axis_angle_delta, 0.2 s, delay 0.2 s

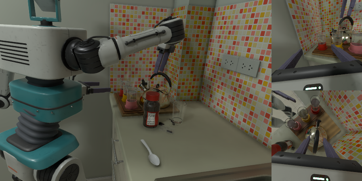R 568 -283 227, 3 25 -97, 99 -10 0, 57. L 436 26 99, 92 -36 -13, -37 -93 -1, 128. Base. Camera -403 -654 437, 84 45 -32, 48 -87 5

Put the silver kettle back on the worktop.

right position: 0.0 0.0 -2.8; rotation: 0.05 -0.99 -0.14 0.1
left position: 0.0 0.0 0.0
base: 0.0 0.0 0.0
